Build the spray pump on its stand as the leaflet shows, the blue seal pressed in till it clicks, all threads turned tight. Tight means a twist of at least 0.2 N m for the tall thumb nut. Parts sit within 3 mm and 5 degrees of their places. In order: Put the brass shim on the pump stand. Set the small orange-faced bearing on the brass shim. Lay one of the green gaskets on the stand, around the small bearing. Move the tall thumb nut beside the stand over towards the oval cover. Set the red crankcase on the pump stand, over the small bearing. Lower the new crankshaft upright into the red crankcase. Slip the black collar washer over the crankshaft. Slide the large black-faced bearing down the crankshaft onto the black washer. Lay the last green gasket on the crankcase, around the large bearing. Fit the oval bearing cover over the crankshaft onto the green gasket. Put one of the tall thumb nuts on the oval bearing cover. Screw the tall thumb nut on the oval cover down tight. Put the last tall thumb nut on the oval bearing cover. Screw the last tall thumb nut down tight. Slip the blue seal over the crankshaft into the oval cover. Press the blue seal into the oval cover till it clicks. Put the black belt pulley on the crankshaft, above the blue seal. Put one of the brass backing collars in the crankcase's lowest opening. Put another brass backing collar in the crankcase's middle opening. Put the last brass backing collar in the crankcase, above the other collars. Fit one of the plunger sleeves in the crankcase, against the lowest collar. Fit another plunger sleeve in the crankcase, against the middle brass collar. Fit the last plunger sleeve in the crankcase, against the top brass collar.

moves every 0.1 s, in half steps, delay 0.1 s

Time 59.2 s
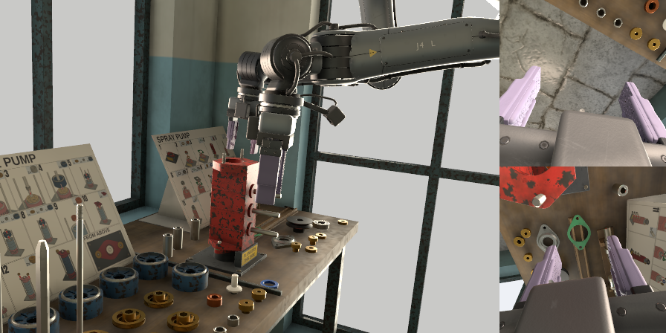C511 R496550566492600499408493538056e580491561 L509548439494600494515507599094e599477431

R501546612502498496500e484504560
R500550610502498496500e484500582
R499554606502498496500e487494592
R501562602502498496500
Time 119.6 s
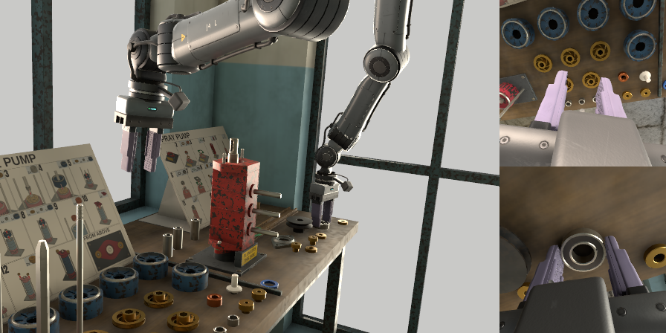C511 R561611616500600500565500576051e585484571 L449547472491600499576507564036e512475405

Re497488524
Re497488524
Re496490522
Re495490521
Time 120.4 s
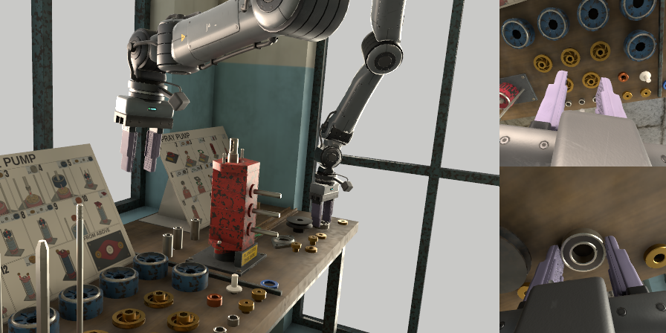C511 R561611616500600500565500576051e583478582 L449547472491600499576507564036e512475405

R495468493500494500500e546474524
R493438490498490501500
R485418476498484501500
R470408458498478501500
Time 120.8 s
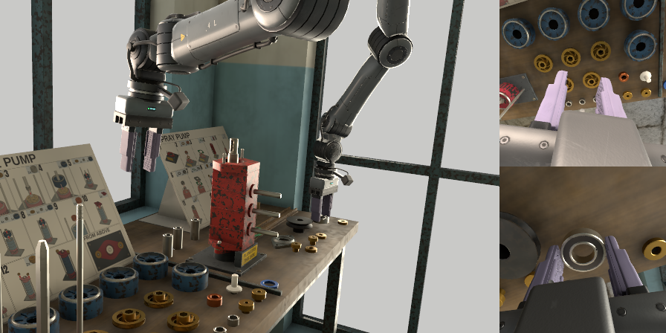C511 R560604615500600500562500578051e592473585 L449547472491600499576507564036e512476406

R456408441498476501500
R451410437497476502500
R448414434497474502500
R446418430498474501500
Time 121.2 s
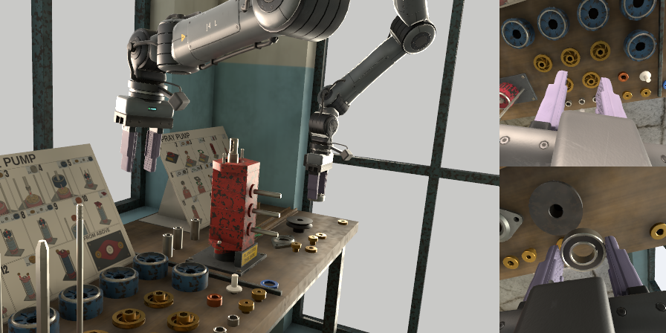C511 R552584603499600499548501588051e606463590 L449547472491600499576507564036e512476406

R442422428500474503500
R442422428500474503500
R441424427500474500500e476504512
R438428426500474500500e461514510
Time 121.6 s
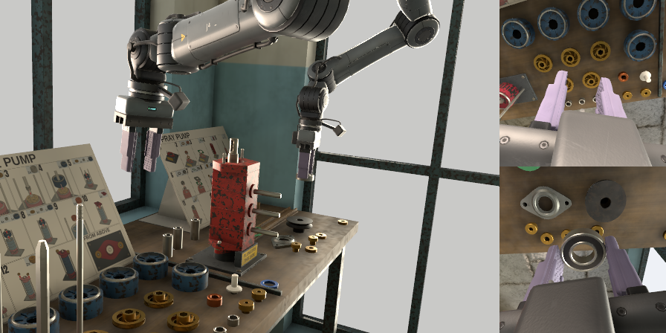C511 R540566588498600499529502596051e608459592 L449547472491600499576507564036e512476405

R435430426498472501500e448520512
R437432425498470501500e432522514
R438436429500470500500e411514523
R440442432500472500500e399510523
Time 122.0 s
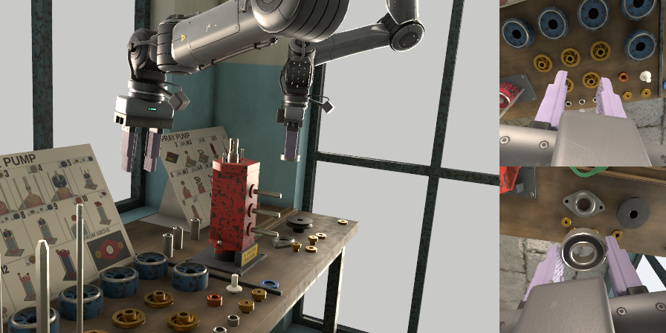C511 R526550571497600498508502600051e597463594 L449547472491600499576507564036e512476405

R441446434500472500500e383492531
R442452435500474500500e364464542
R444454442502472499500e354446539
R441454437500468497500e341438521
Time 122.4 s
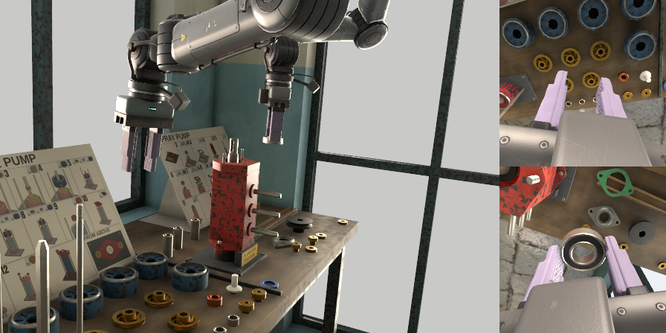C511 R513538556497600498487501599051e572460602 L449547472491600499576507564036e512476405

R432452428500462497500e329430501
R428458429500458497500e335426482
R431468436502458496500e354426466
R451488454502466499500e398442467
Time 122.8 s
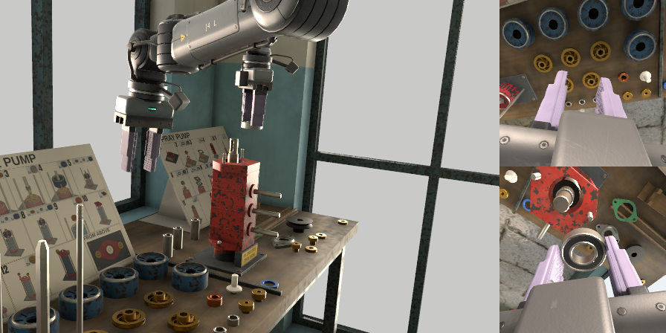C511 R499529542499600499460500591051e536446603 L449547472491600499576508564036e512476405

R472508474500478500500e444464476
R488514489500490500500e472480488
R495512496e487486495
Re494492499
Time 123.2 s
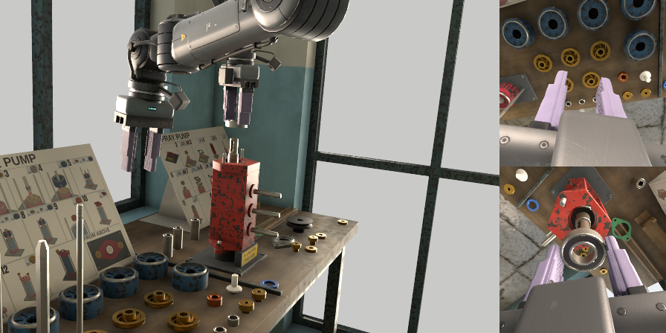C511 R491529535500600500444500583051e521436597 L449547472491600499576507564036e512476405

hold
R500500500
hold
hold
R498514501e496498498
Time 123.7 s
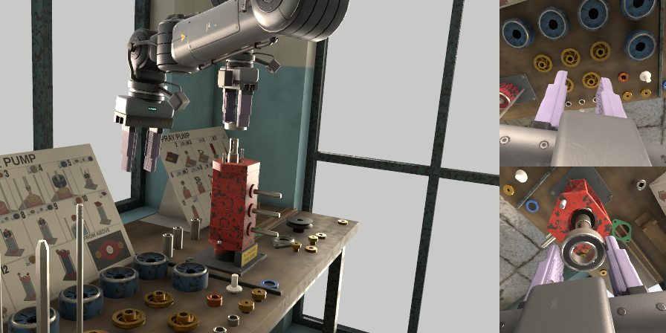C511 R491530535500600500444500583051e520436597 L449547472491600499576507564036e512476405

R498532501e497504495
R498532501
R500524500
R500526500
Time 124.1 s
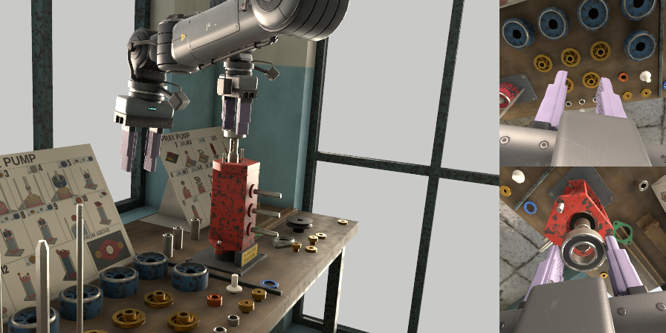C511 R491535535500600500444500583051e520437596 L449547472491600499576507564036e512475405

R500534500
R500534500
R500530500
R500524500
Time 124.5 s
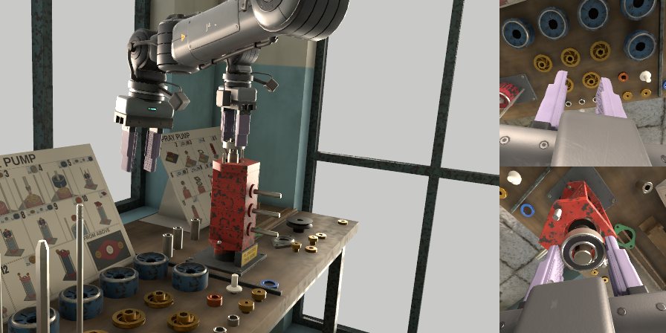C511 R491542535500600500444500583051e520441595 L449547472491600499576507564036e512475405

R500518500
R500512500
hold
hold
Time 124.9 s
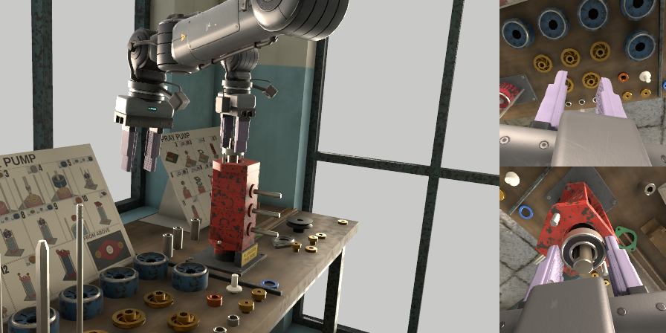C511 R491545535500600500444500583051e521443594 L449547472491600499576507564036e512475405

R503506500
R500504500500500500510
R500502500500500500509
hold
R500502500
R500498500
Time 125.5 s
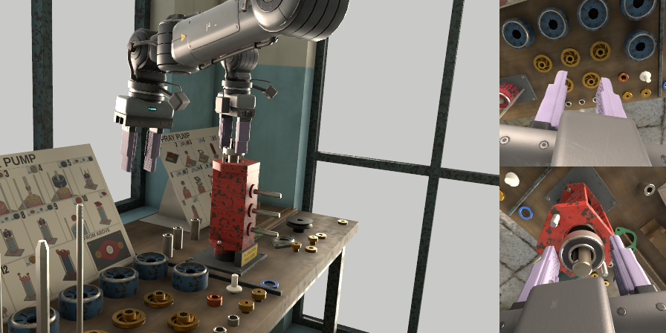C511 R491545535500600500444500583061e521443594 L449547472491600499576507564036e512475405

R502486499
R503476500
R501482502
R500492500
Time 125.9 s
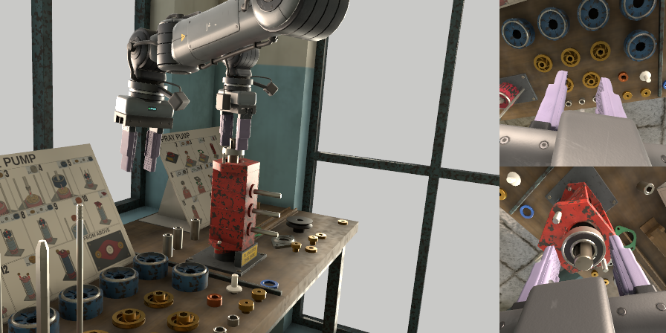C511 R491542535499600500444500583060e521442595 L449547472491600499576507564036e512475405

hold
R500500500500500500476
hold
hold
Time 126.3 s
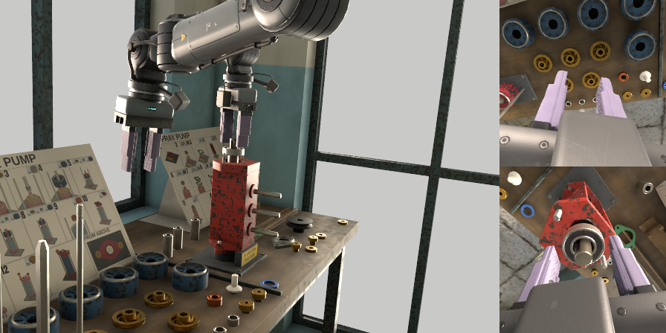C511 R491541535499600500444500583056e521441595 L449547472491600499576507564036e512475405

hold
hold
hold
R500502500
R500510500
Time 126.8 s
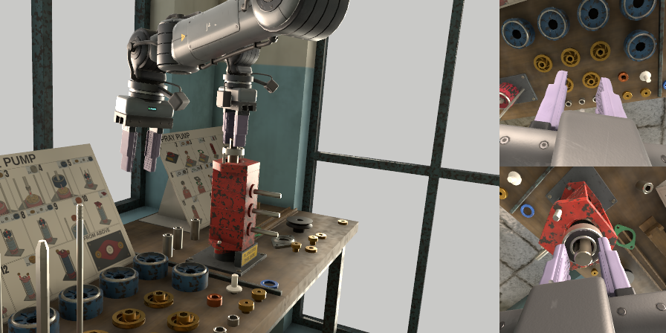C511 R491541535499600500444500583036e521441595 L449547472491600499576507564036e512475405

R500516500e497504495
R500518500
R501520502
R504528502
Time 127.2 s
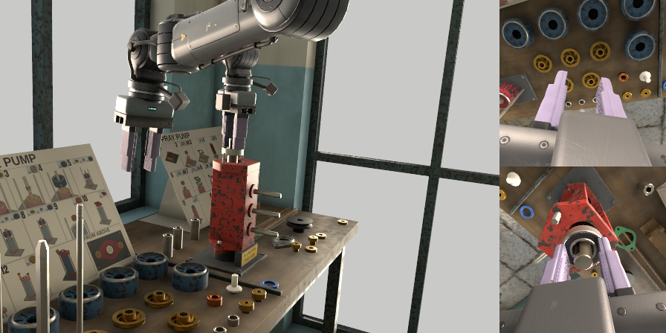C511 R491543535499600500444500583036e520441595 L449547472491600499576507564036e512475405

R506534501
hold
R504522499
hold
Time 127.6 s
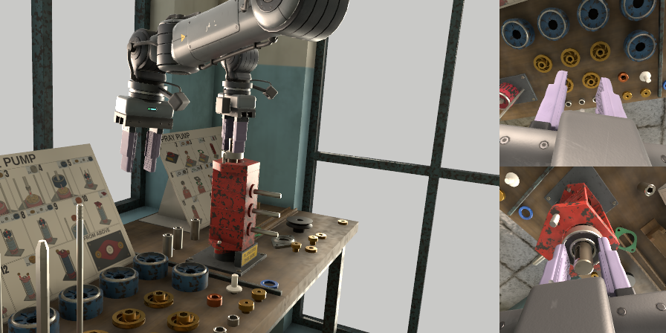C511 R491545535499600500444500583036e521443594 L449547472491600499576507564036e512475405

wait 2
R506520498
R506526498
R504534499500500497500
R504540499
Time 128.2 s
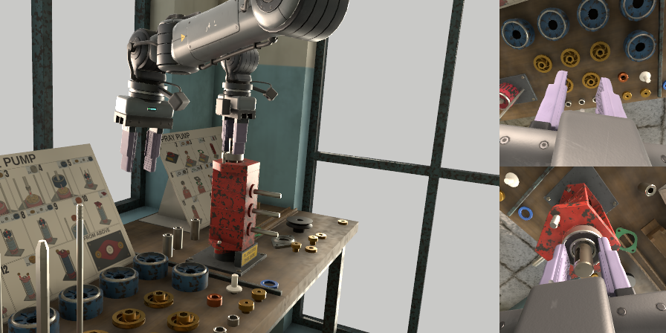C511 R491546535499600500443500582036e521443594 L449547472491600499576507564036e512476405

R504538499
R499500498500500500500
hold
hold
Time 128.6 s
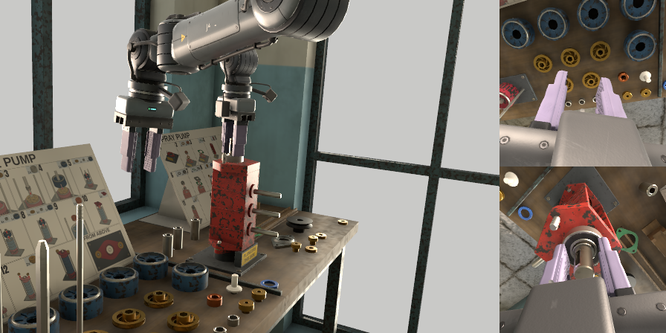C511 R490547534500600500443500582036e521444594 L449547472491600499576507564036e512476405

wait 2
R503500500
R503502500
R503510500
R503518500
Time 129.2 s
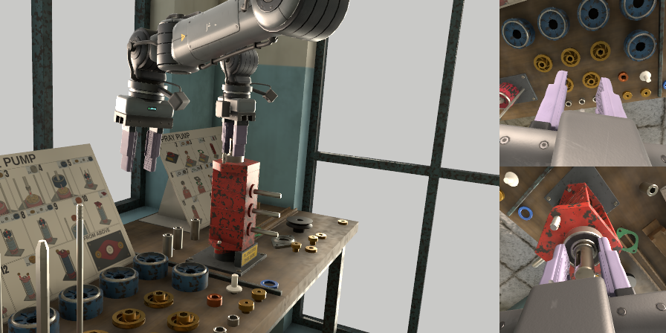C511 R491547535500600500443500582036e521444594 L449547472491600499576507564036e512475405

R507526503
R508534501
R508540501
R508538501
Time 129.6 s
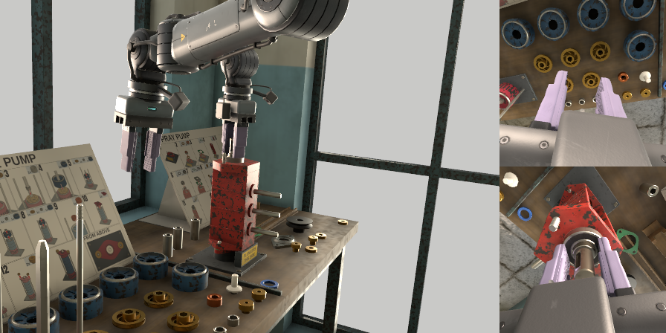C511 R491549535499600500443500582036e522445594 L449547472491600499576507564036e512475405

R510538500
hold
hold
R506520501
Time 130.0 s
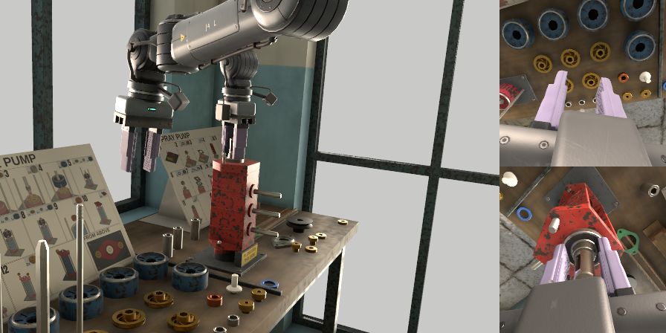C511 R491549535500600500443500582036e521445593 L449547472491600499576507564036e512475406

R503500500
R503472500
R500444500e492464513
R497432500
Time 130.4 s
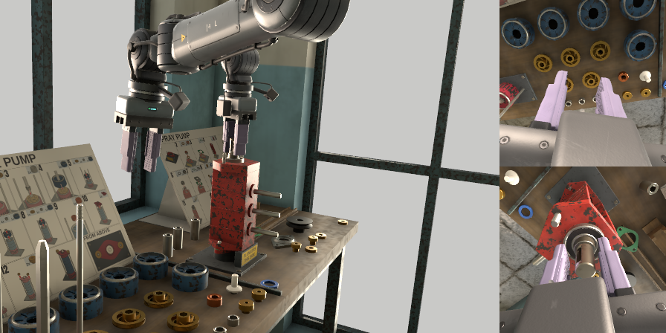C511 R491545535500600500443500583036e522444594 L449547472491600499576507564036e512476405

R499432498
R502442499
R500454503e487460506
R501476502e488472501
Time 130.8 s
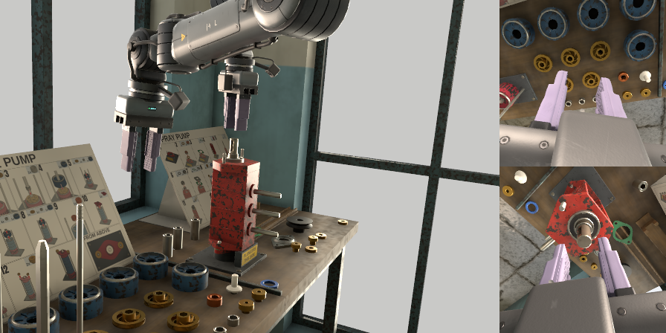C511 R491531535500600500443500582036e520436597 L449547472491600499576507564036e512475405

R500494500e494490499
hold
hold
B500501500
B500509500
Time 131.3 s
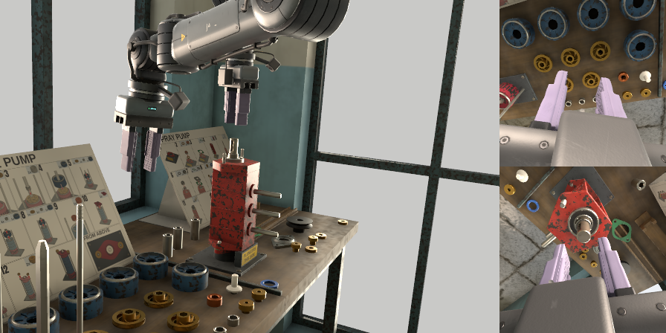C511 R491529535500600500443500582036e518432597 L449547472491600499576507564036e512476405

B499523500
B498538501
B498549501
R498500497 B498554501
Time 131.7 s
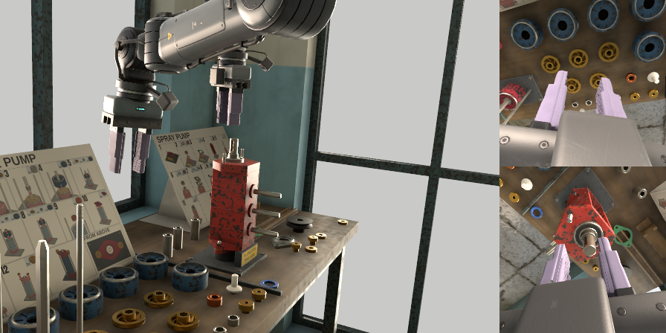C511 R485529528500600500443500582036e512432591 L443547466491600499576507564036e505476398

B498552501
B498543501
B499529501
B499513500
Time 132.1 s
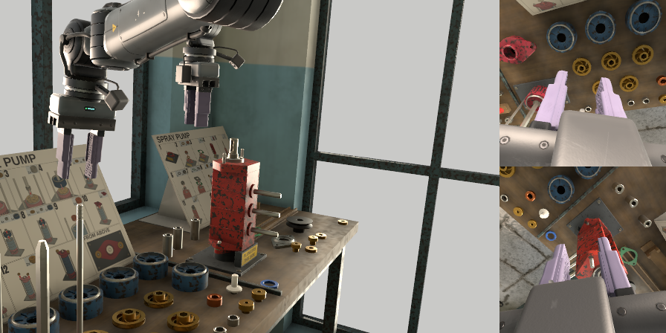C511 R469529511500600500443500582036e496432574 L427547448491600499576508565036e491476382

hold
hold
hold
hold
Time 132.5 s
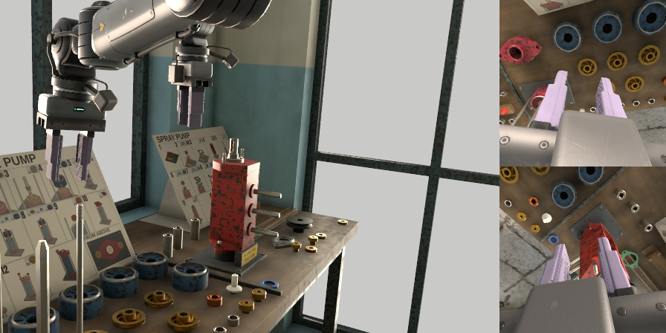C511 R467529509500600500443500582036e494432572 L425547447491600499576507565036e489476380

hold
R502468503500500500540e488458504
R504434509500496500540e489428512
R511408522497478502540e507396527
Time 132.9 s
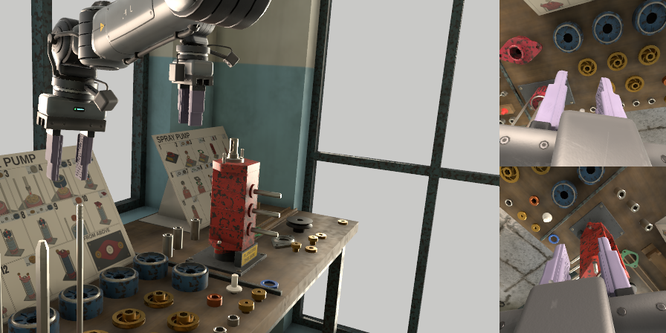C511 R468526509500600500443500582036e493429572 L425547446491600499576507565036e489476380

R521398534494460502540e533384543
R528404546494446502533e563404551
R529418551492438503500e583426552
R530436552491436504500e596442550
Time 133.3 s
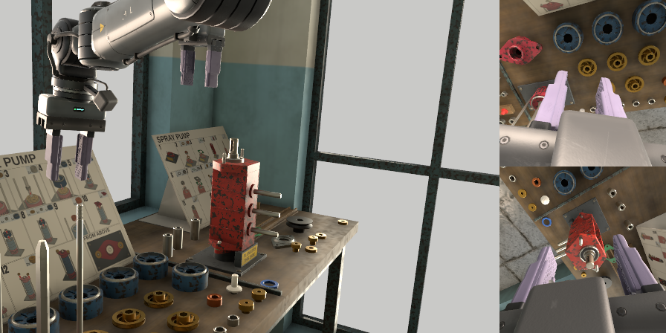C511 R472505516498600496423501564076e500407580 L425547447491600499576507565036e489476380

R531450554493436505500
R531462554495436506500
R529472555496436508500e597490530
R531482554496436508500
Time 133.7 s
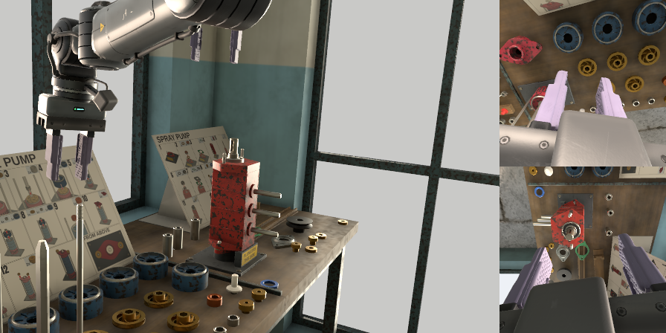C511 R478493528497599490402500520080e521396589 L425547446491600499576507565036e489476380

R530488552497436507500
R527496552499436508500
R526502550500436510500
R527510549500436510500
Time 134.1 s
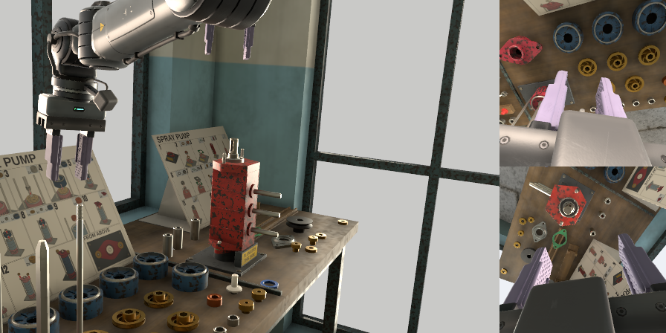C511 R485490540497599486404493472080e540396593 L425547447491600499576507565036e489476380

R526516548501436509500e552504500
R525522546501436509500e546506499
R523528547502436510500e542512497
R524536544502436510500e538516498
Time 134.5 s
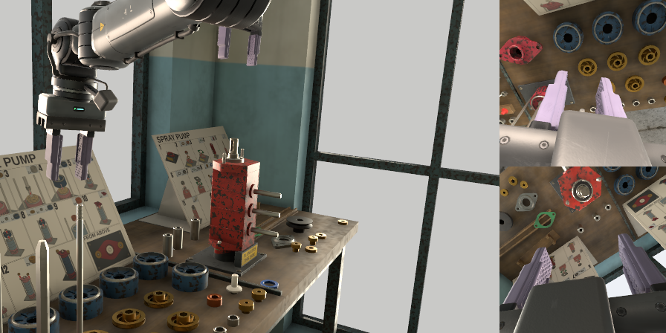C511 R490494551497599485429487430080e553398593 L425547446491600499576507565036e489476380

R523542543504436509500
R522548541504436509500
R520554539504436509500
R520562539506436508500e516540498
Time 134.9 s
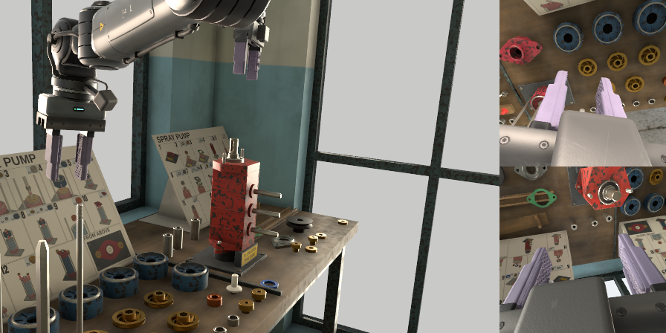C511 R496503560497599485471485405080e560402593 L425547446491600499576507565036e489475380

R519568538506436508500e509540499
R517578535506434508500e500536500 Le500500500
R514584534507434507500e497544500
R515596531508436504500e492558499
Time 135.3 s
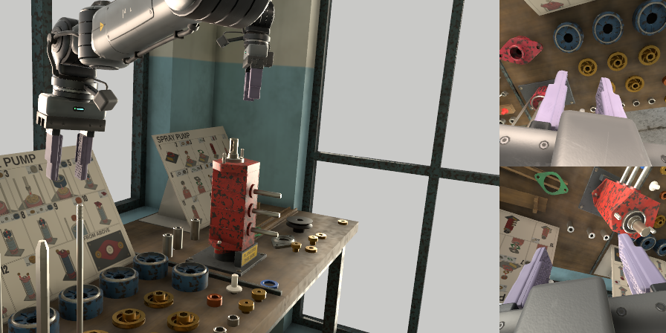C511 R500518569498599488520489403080e562410593 L425547446491600499576507565036e489475380

R514606530508438504500e477552499
R511614526508438504500e478558496
R509618523508442504500
R510622517507448503500
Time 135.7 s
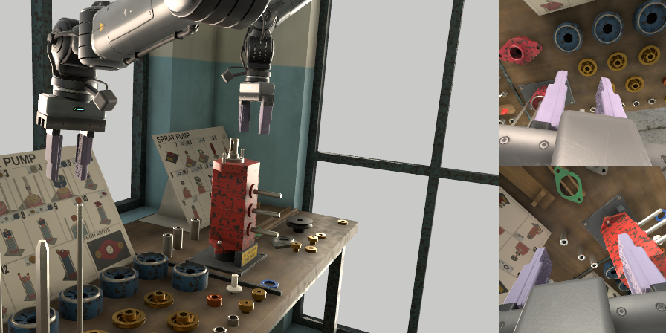C511 R503541575499600493564495423080e558423592 L425547447491600499576507565036e489476380

R506622515507452503500
R505622511507456503500
R504624509506464501500
R502624506506474501500
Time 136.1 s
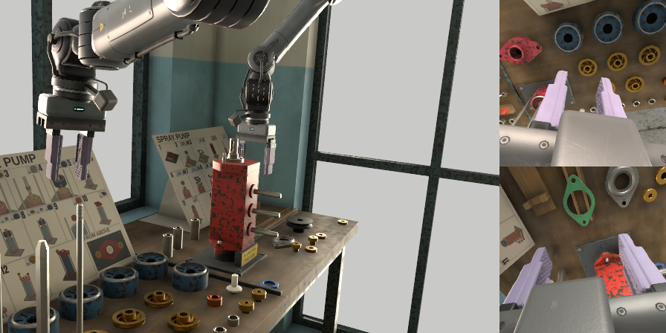C511 R505572579500600498589499454080e543442587 L425547446491600499576507565036e488476380

R501618504503484500500
R501602502501492502500
R498582501
R500546500
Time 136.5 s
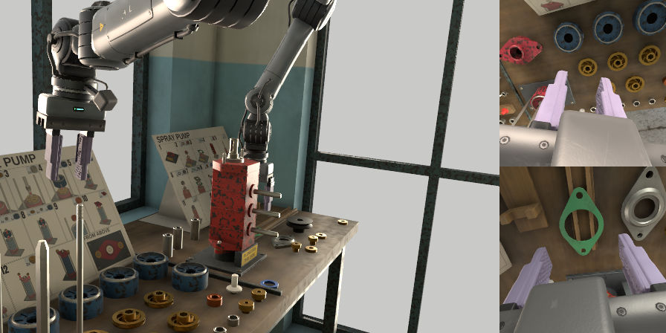C511 R505595580500600499593500464080e535456579 L425547446491600499576508565036e488476380

hold
R501498504
hold
hold
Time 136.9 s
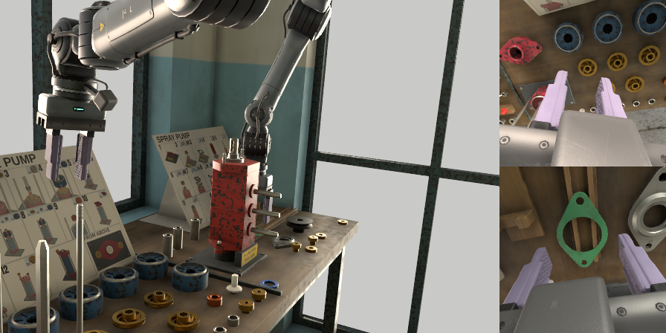C511 R505600580500600500593500464080e533461575 L425547447491600499576507565036e489476380

hold
R500514503502516499500
R500526503502532499500
R500528497499534498500
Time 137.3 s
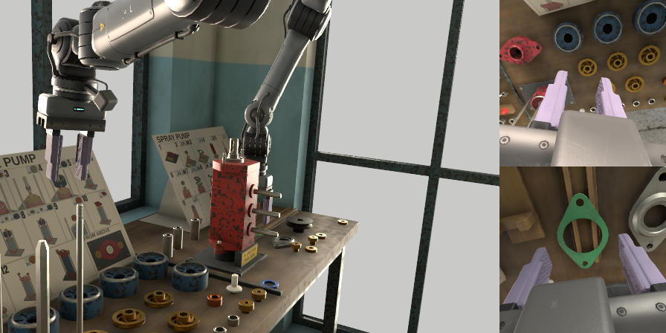C511 R505602580500600500591500459080e533462574 L425547447491600499576507565036e489476380

R500526500500528500500
R500526503500516500500
R500526500500506500485
R500516500
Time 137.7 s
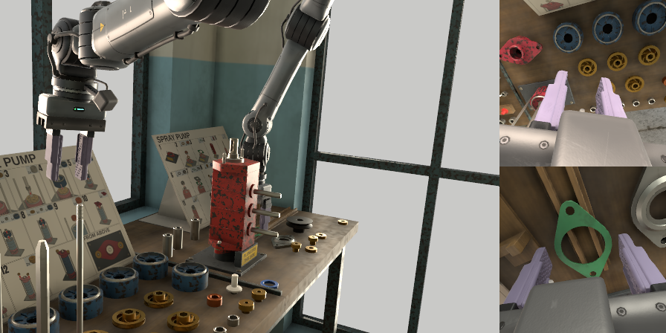C511 R505609580500600500581499442080e531470566 L425547446491600499576507565036e489476380

hold
R500500500
hold
hold
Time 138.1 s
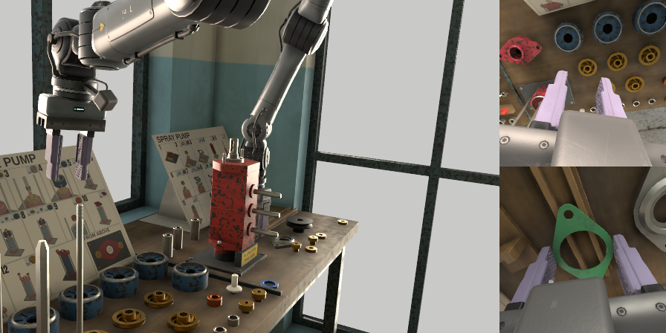C511 R505610580500600500581500441069e530471565 L425547447491600499576507565036e489476380

R500500500500500500495
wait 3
R500460500498504501500
R500414497498508501500
R504386499496518501500
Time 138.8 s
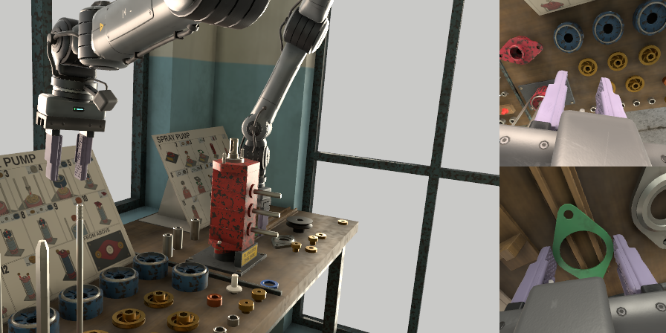C511 R505607579500600500580500441068e532467569 L425547446491600499576508565036e489476380

R505380487491526501500
R507378475491534501500
R509376471490540500500
R512378465487548499500
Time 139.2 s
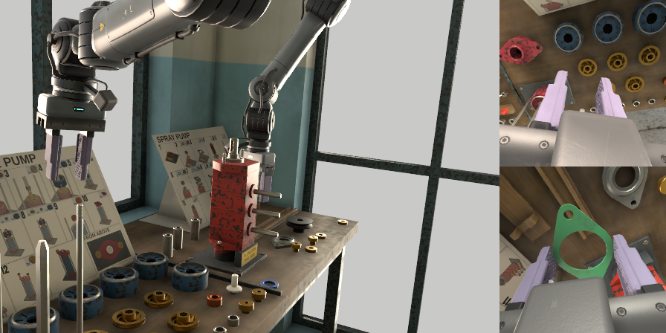C511 R506578576498600495565497424068e552444586 L425547447491600499576507565036e489476380

R512382458487554499500
R511390453486558498500
R509398450487562495500
R506408449488564494500e542462500
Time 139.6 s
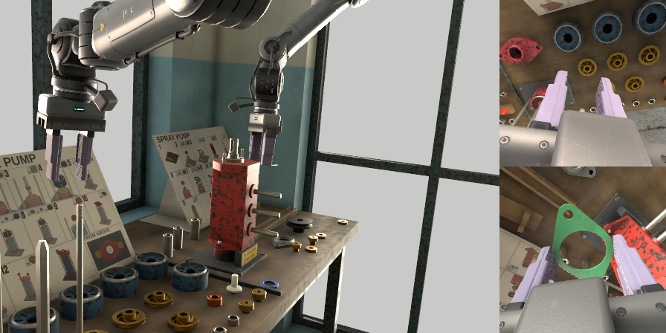C511 R508555568495599488535490407068e565435588 L425547446491600499576507565036e489476380

R503418452490564493500
R501430453490564490500
R498440455490564490500
R493450456492562489500
